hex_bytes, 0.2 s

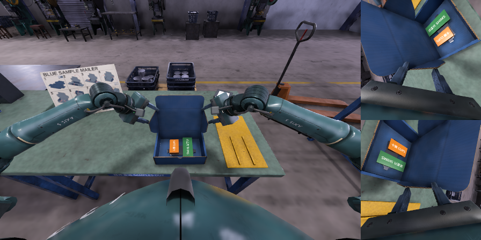R 120 364 382, -44 76 48, -45 -65 61, 54. L -127 367 383, 47 78 42, -59 63 -51, 59. Base. Head 0 46. Camera 586, 0 72 70, 100 0 0

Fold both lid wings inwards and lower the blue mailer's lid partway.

81280A8047897B497282F8227EB7FF8BC75E5A7824800800800800800
